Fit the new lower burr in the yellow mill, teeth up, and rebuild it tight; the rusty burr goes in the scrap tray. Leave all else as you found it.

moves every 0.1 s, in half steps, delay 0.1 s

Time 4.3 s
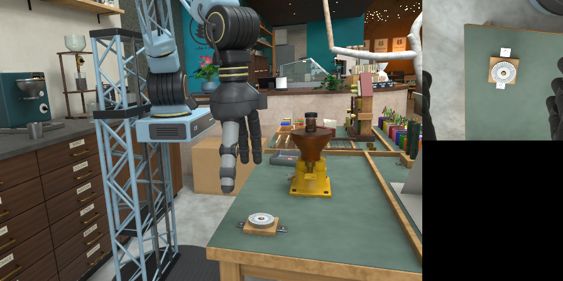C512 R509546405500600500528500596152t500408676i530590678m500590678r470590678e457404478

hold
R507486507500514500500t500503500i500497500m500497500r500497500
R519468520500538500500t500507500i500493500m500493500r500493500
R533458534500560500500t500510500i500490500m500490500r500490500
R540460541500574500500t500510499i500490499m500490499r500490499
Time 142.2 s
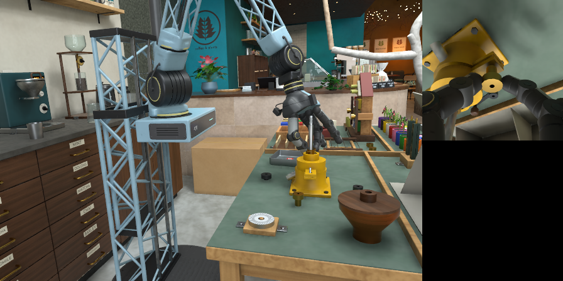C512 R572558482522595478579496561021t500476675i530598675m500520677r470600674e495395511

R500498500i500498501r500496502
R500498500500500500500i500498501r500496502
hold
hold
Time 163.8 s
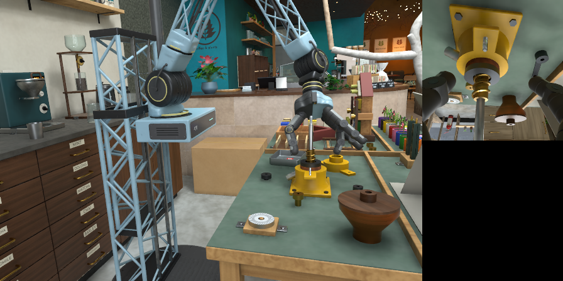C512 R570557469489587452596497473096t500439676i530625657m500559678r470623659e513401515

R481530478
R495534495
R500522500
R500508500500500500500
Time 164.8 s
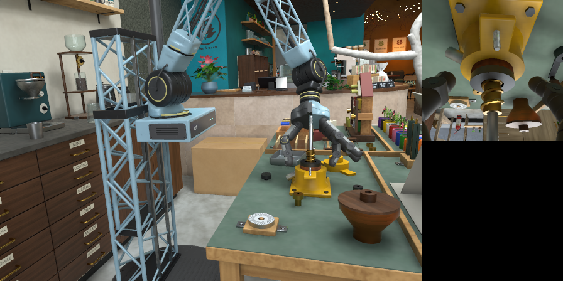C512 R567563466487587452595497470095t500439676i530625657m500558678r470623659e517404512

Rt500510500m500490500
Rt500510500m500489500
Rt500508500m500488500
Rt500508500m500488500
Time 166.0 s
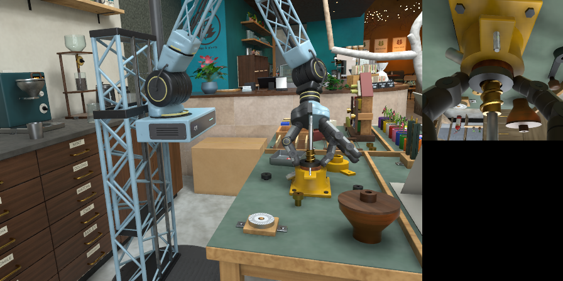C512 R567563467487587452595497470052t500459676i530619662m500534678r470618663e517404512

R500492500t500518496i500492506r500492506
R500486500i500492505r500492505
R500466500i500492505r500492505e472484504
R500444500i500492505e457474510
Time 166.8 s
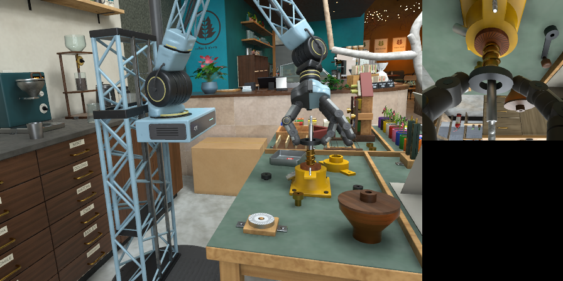C512 R567543467488587452595497470052t500459675i530599675m500534677r470600674e502395518

R500414500
R502416502r500496502
R505426507500496500500
R512440514500494500500
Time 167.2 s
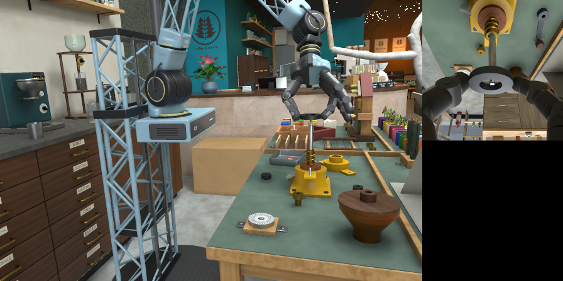C512 R567527467488587452596497471052t500459675i530598676m500534677r470596676e493391524

R527474533500490502500
R545512550500484502500
R557548563498476500500
R558566571498470500500
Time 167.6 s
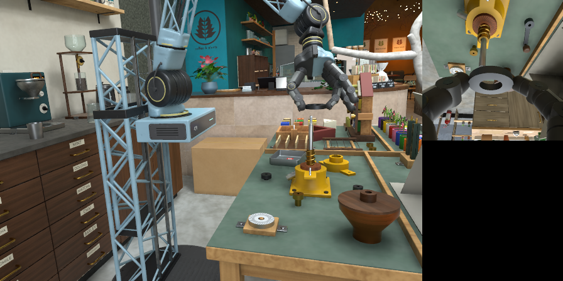C512 R576526477494586450598497483052t500459675i530598676m500534677r470595677e494391527

R559578573500466500500
R558584571502464500500e566528483
R556586567502464498500e570532482
R554588565500466498500e573536490
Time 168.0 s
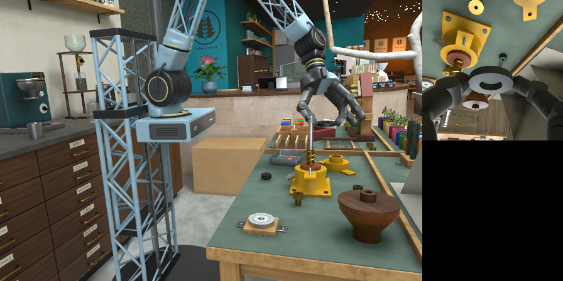C512 R589543492506586450600498508052t500459675i530598676m500534677r470595677e508396524

R552588566500470500500
R549584560502474500500
R536570543502480498500
R522552527502488498500
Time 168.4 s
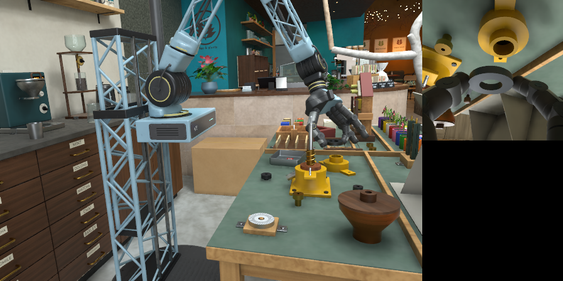C512 R598559503514587452597498525052t500459675i530598676m500534677r470595677e521403523

R510528513
hold
hold
hold
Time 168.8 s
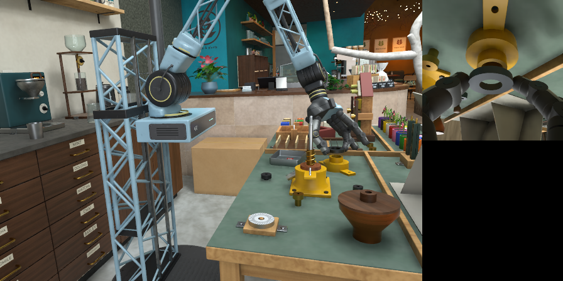C512 R600564506516587453596497528052t500459675i530598676m500534677r470595677e528407524

R502508498
R504518497
R504522497
R500520500
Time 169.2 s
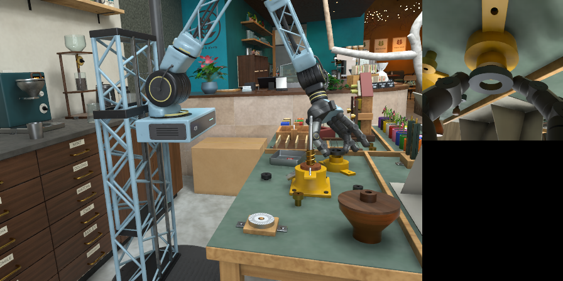C512 R601567505516587453596497529052t500459675i530598676m500534677r470595677e529408523

R500512500
hold
hold
hold
R500500500500498500500t500509498m500486497
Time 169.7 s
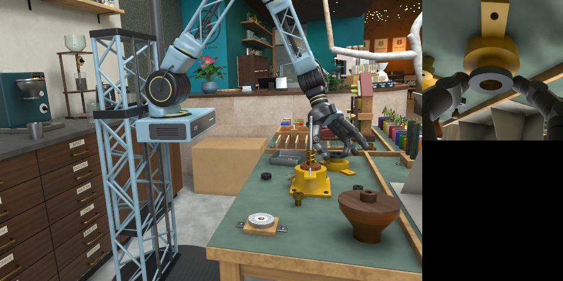C512 R601569505516587453596497528052t500459675i530598676m500534677r470595677e531410523

Rt500499500m500499500
Rm500501500
R498500500500502500500
Rt500499500
R500496500500500500500m500501500
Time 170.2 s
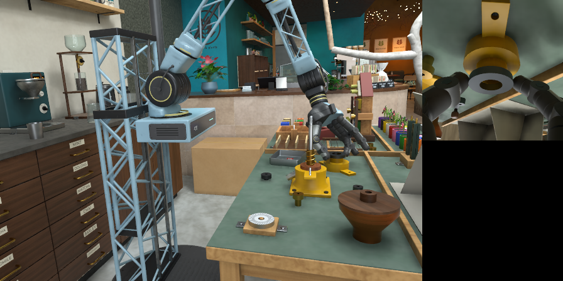C512 R601569505516587453596497529056t500457676i530598676m500537678r470595677e531410523

R500476498500500500500t500495500i500502499m500504500r500502499
R495454495500504500500t500491500i500514492m500512500r500516491
R476444475500512500500i500515491m500510500r500519489e453468492
R457448449500520500500t500495500i500513492r500519488
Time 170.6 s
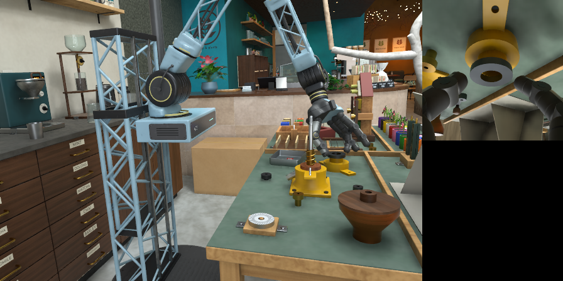C512 R600564505516587453596497528064t500454676i530602674m500541678r470598675e527407524

R439456428500530500500t500499500i500506495r500515489
R430462417500538498500t500501500i500512490r500511491
R425470411500544500500i500511491r500508494
R421476410500546500500
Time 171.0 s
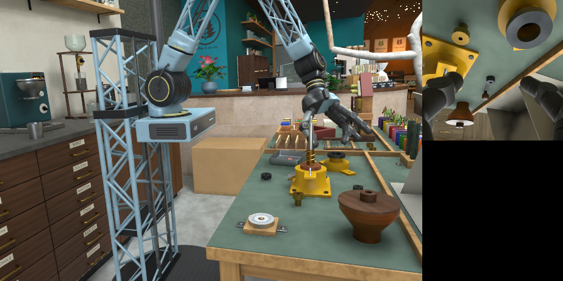C512 R586554489505587450600496503074t500449676i530619662m500547678r470621660e514400521

R423480412500542500500i500504497
R428486417498536500500e470492476
R445496435498524500500
R464510457500514502500r500501499
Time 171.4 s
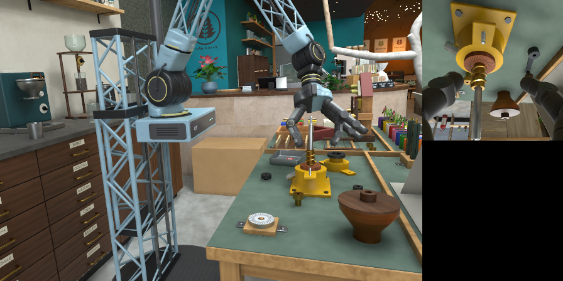C512 R570550471491587451597495475074t500450676i530623658m500547678r470624658e507398517

R483524480500506502500i500502498r500501499
R495532495
R500524500498500500500
hold
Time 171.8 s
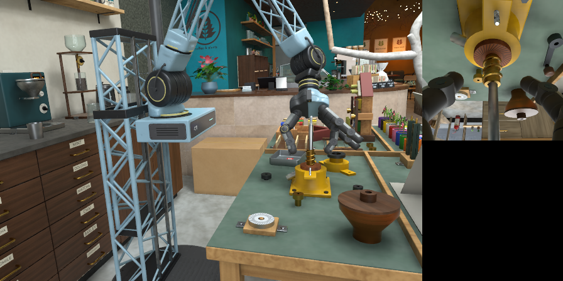C512 R567555467489587452596496471074t500450676i530623659m500547678r470623658e511400514

hold
hold
Rt500504500i500502498m500497500
R502498500t500507500m500493500
Rt500510500m500490500
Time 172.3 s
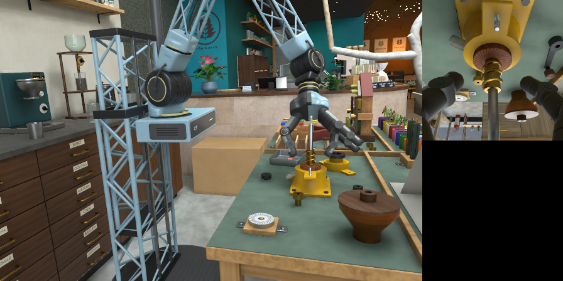C512 R567556467489586451596496471071t500451676i530622659m500546678r470623658e511400514

Rt500511500m500488500
Rt500512500m500488500
Rt500512500m500488500
Rt500512500m500489500
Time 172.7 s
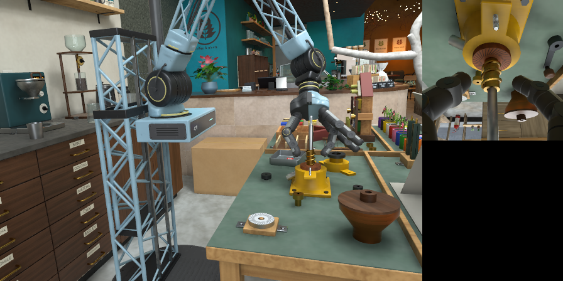C512 R567555467489586451596496471049t500461676i530622660m500534678r470623658e511400514

Rt500512500m500489500
Rt500512500m500488500
Rt500502500m500499500
Rt500503498i500501499m500494497r500500499
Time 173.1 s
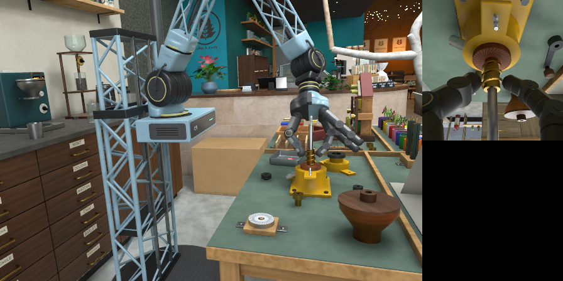C512 R567555467489586451596496471025t500474676i530622660m500522678r470623658e511400514

Rt500508496i500498502m500485493r500496503
Rt500513495i500494505m500478491r500493506
Ri500492506m500480492r500493505
R500498500t500513496i500492506m500480493r500494504
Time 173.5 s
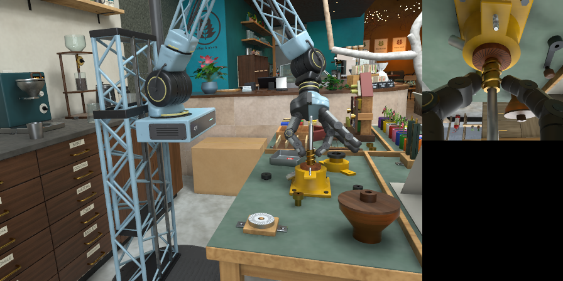C512 R567556467489586451596496471023t500475675i530619662m500521677r470616664e511400514

R500496500i500494505r500495504
R500494500i500498502r500492505
R500488500m500480492r500492505
R500466500i500499501r500495503
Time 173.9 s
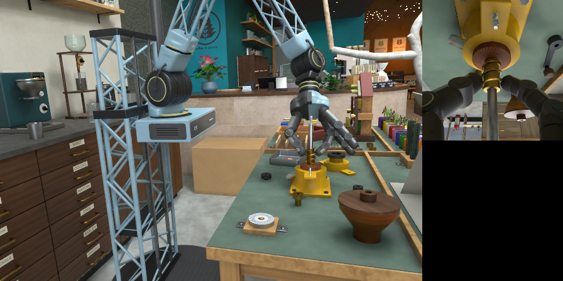C512 R567555467489586451596496471022t500475675i530609670m500521677r470609669e511400514

R498442500r500496502
R498424500
R500416500r500496502
R500414502r500496502
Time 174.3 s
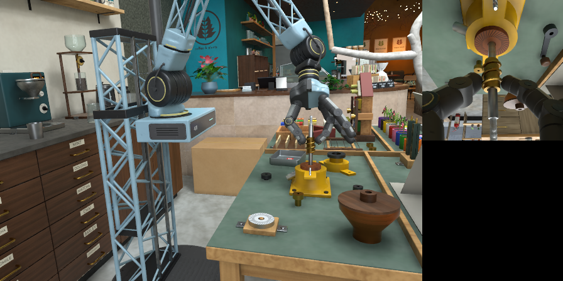C512 R567542467489586451596496471022t500475675i530608670m500521677r470602673e500394520

R498414500
R500414500
R502418498r500497501
R502430484
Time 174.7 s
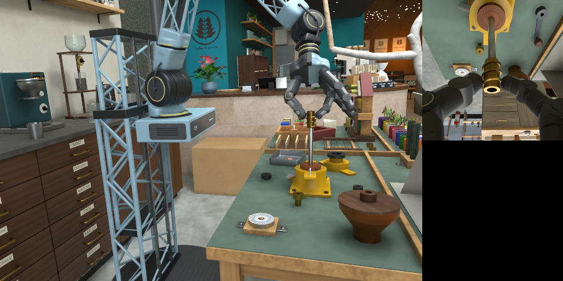C512 R567526467489586451596496471022t500475675i530608670m500521677r470599675e491390526

R503450463
R504482431r500498501
R505514404500498500500e522514453
R503546391
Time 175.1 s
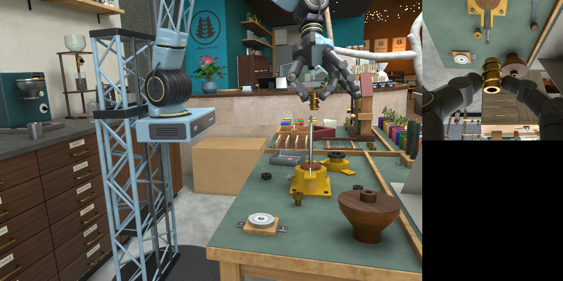C512 R568516456489587451596496471022t500475675i530608670m500521677r470596676e489390523

R497570393500496500500
R495588406
R494598416498496498500
R494608426498494498500
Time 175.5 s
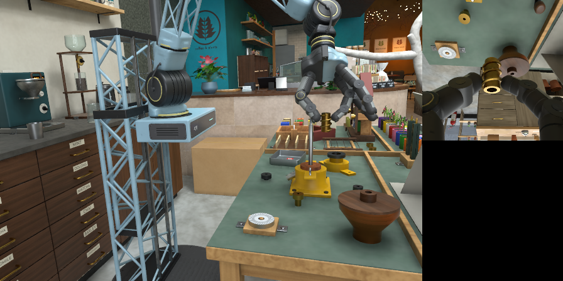C512 R568531435489587452596497473022t500475675i530608670m500521677r470595677e499397508

R493614438e555550432
R493618450498496498500e558554435
R493616461498496498500
R495600478
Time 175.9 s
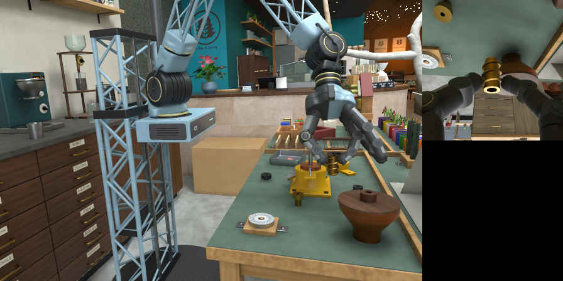C512 R566555422491587451597496475022t500475675i530608670m500521677r470595677e511408495

R497574492
R498540500500498500500
hold
R500502502
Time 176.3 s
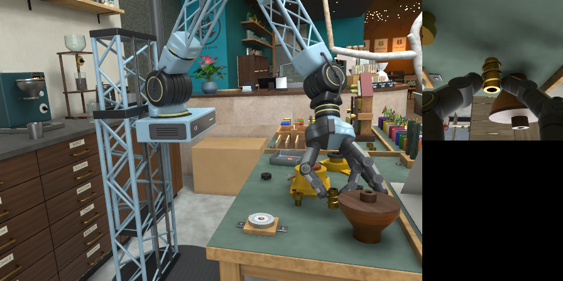C512 R566568419491587451597496477022t500475675i530608670m500521677r470595677e518413492

hold
hold
hold
R502508500
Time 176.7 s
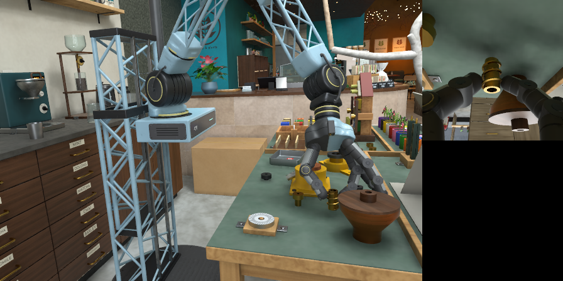C512 R566568420492587451597496477022t500475675i530608670m500521677r470595677e518413492

R502518500
R502522500
R500518500
R498512500
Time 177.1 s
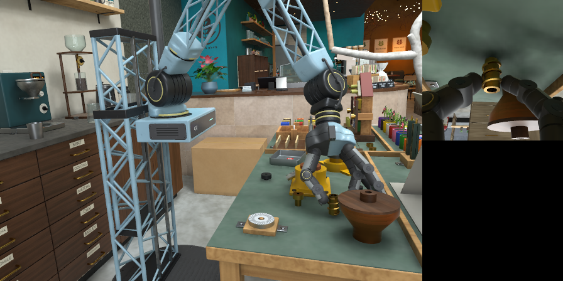C512 R566572420492587451597496477022t500475675i530608670m500521677r470595677e520416491

hold
hold
Rt500510497m500485495
Rt500503499m500495499
Rt500499500m500501500
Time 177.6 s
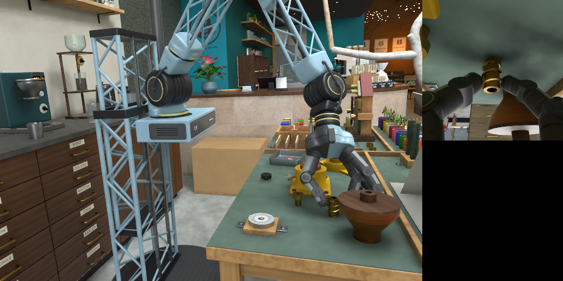C512 R566573420492587451597496477023t500475675i530608670m500521678r470595677e521416491

hold
Rt500499500
R500496500t500499500m500500499
R500472500t500497500m500502500
R501448504t500493500i500505496m500508500r500510495
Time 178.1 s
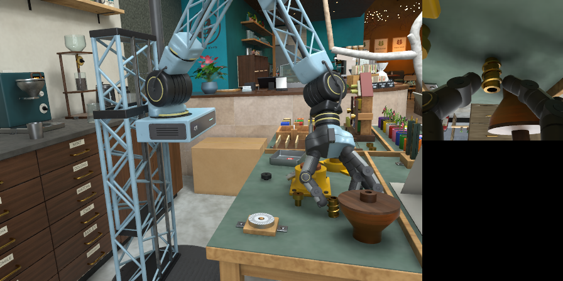C512 R566573420492587451597496477027t500473676i530608670m500523678r470595677e521416491

R499454524t500492500i500509494m500509500r500517491
R500478542t500495500i500510493m500506500r500523486e485478522
R503494534t500498500i500512491r500519487
Ri500508493r500511492
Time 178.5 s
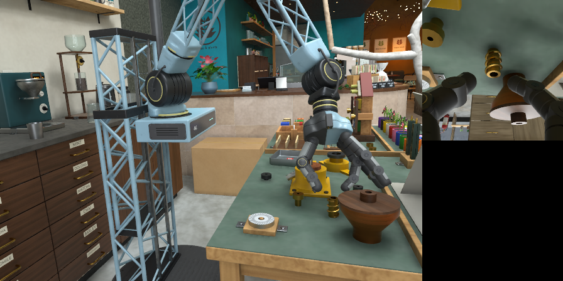C512 R566565425492587450597496477042t500466676i530617663m500531678r470614666e516410496

Ri500506495r500506494
Rr500504496
hold
hold
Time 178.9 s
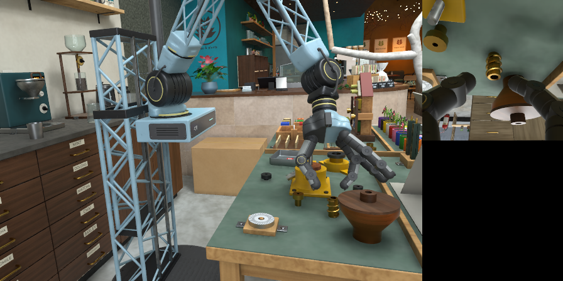C512 R566565426492587451597496477042t500466676i530624658m500531678r470622659e516410496

hold
R500502500r500501499
hold
hold
hold
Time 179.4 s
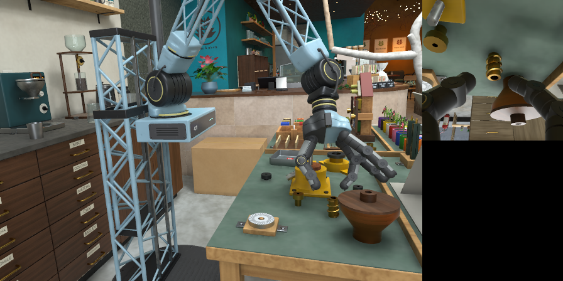C512 R566565426492587451597496477042t500466676i530625657m500531678r470625657e516410495

Rm500501501
Rt500492503m500509503
Rt500473506m500528505
Rt500454503m500546502
Rt500450498m500548498
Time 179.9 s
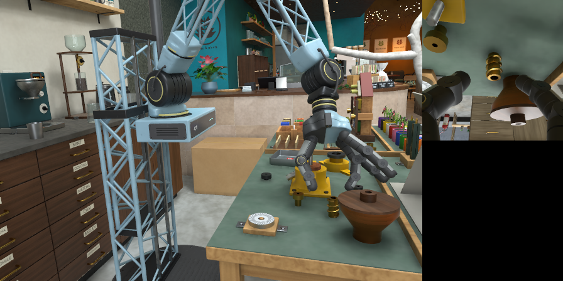C512 R566565426492587451597496477090t500444681i530625657m500557683r470625657e516410496

Rm500533495
Rt500479495m500516496
Rt500492497
hold
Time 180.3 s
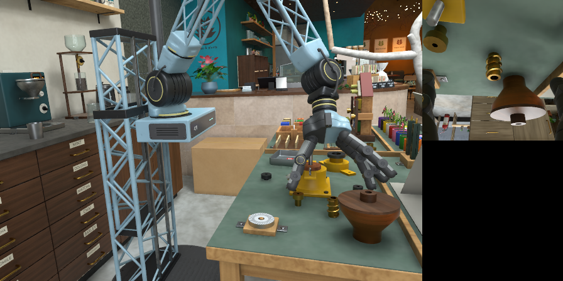C512 R566565426492587451597496477152t500408677i530625657m500590679r470625657e516410496

R500498500t500501499m500499500
R500486500t500504499m500495500
R500474502t500508499m500492499
R501460504t500509499m500491499
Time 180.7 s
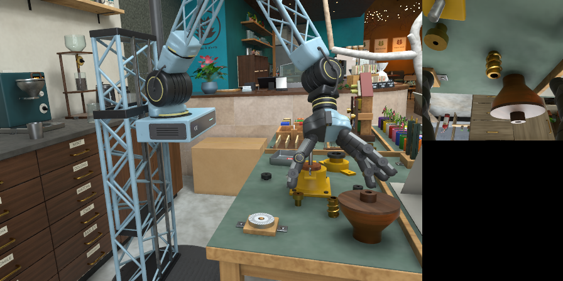C512 R566562426492587451597496477148t500413676i530625657m500584679r470625657e514409496

R501452506500502500500t500510499m500490499
R502444512t500509500m500490500
R503440520498504502500t500508500m500490500
R505450534t500507500m500489500
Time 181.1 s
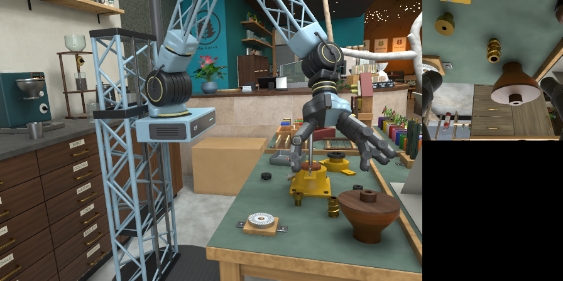C512 R566551428491586450597496475125t500424676i530625657m500572678r470625657e508403502

R508462543498504502500t500506500m500489500
R506474556t500507500m500489500
R506484570500504502500t500507499m500489500
R505490578501504504500t500508499m500488500e496490527
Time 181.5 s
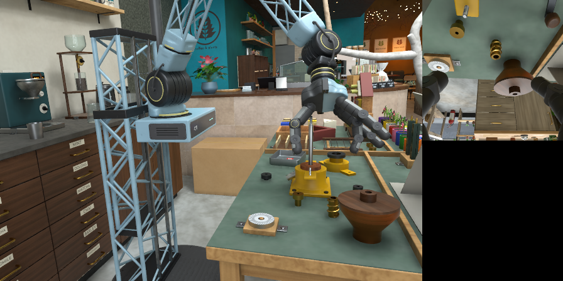C512 R567545440489586450596497473104t500431676i530625657m500559678r470625657e506399509

R503496578499506504500t500508500m500488500
R498504575t500509500m500488495
R498512575500504502500t500509500m500488490
R499522563t500510500m500494493
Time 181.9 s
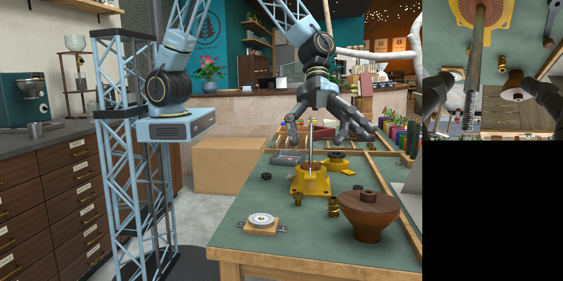C512 R567545457486585449595498470078t500441676i530625657m500542673r470625657e506398515

R498534547500504502500t500509500m500496493
R498546533500502502500t500509498m500497494
R497554523t500510493
R498552512t500511488
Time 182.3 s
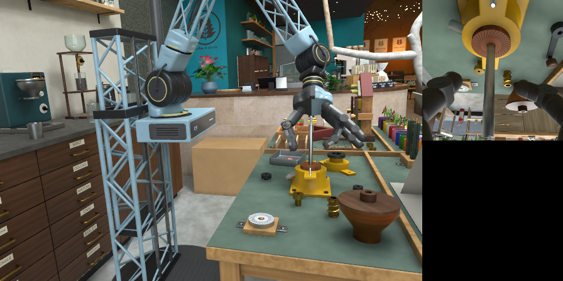C512 R567554464484585449595500469062t500452674i530625657m500537665r470625657e513401515

R499540504t500506492
R500524502t500505493
Rt500503498m500499500
Rt500502502i500498501m500493498r500497503
